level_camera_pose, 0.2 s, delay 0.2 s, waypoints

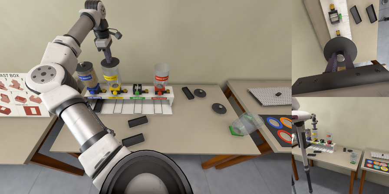R -206 330 575, 1 100 0, -1 0 -100, 23. Base. Head 1 49. Camera 732, 0 75 66, 100 0 0
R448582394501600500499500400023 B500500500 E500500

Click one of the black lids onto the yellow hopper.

R445586395500600500498500400013 E504499
